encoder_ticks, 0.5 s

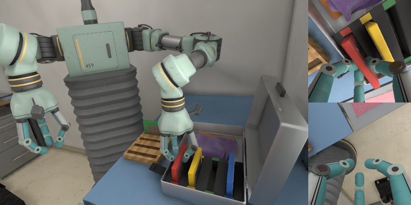R joints 105 33 -109 103 -107 91 -42, 493 -155 977, -1 0 -100, -16 -99 0, 22, tips 0 -19 146, 16 10 147, -17 9 147. L joints 80 31 -89 87 -131 101 73, 556 165 876, 4 0 -100, 68 74 2, 8, tips 0 18 146, 6 -6 143, -7 -6 143. Torso joints 376. Base. Camera 943 16 1204, -91 23 -35, 29 95 -11
3245,2425,803,3218,834,3089,1574,22,0,-19,146,16,10,147,-17,9,147,2958,2401,1033,3037,554,3195,2875,8,0,18,146,6,-6,143,-7,-6,143,376,0,0,2048

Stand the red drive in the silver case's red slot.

3245,2425,803,3218,834,3089,1573,22,0,-20,147,17,10,147,-17,10,147,2958,2401,1033,3037,554,3195,2874,15,0,22,146,10,-8,144,-11,-8,143,376,0,0,2048
